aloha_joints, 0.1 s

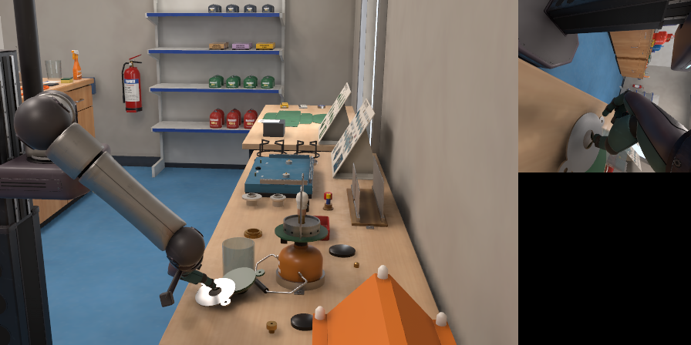R joints 68 83 44 83 -14 68 164, 439 -125 34, 47 58 -66, -83 54 -11, 24, tips 15 20 124, 15 74 126, 6 44 74, -10 41 66, -21 39 60. Torso joints 763. Base. Camera 679 -1325 632, -9 96 -27, 100 9 0
[1.187, 1.453, 0.767, 1.452, -0.242, 1.180, 2.854, 0.25, 0.015, 0.020, 0.124, 0.015, 0.074, 0.126, 0.006, 0.044, 0.074, -0.010, 0.041, 0.066, -0.021, 0.039, 0.060, 0.763, 0.000, 0.000, 0.000]

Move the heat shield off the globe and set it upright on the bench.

[1.183, 1.461, 0.766, 1.443, -0.244, 1.181, 2.852, 0.25, 0.015, 0.020, 0.124, 0.015, 0.074, 0.126, 0.006, 0.044, 0.074, -0.010, 0.041, 0.066, -0.021, 0.039, 0.060, 0.763, 0.000, 0.000, 0.000]
